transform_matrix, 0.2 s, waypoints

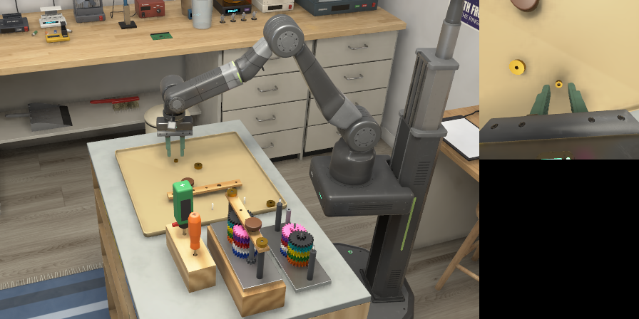R 635 -14 43, 0 1 -100, 100 -2 0, 30. Base. Camera 657 1629 1084, -12 -83 -55, -99 12 3
matrix: 0.018 1.000 -0.003 0.635 1.000 -0.018 0.006 -0.014 0.006 -0.003 -1.000 0.043; gripper: 0.030
base: 0.000 0.000 0.000

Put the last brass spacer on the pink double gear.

matrix: 0.018 1.000 -0.003 0.634 1.000 -0.018 0.006 -0.014 0.006 -0.003 -1.000 0.038
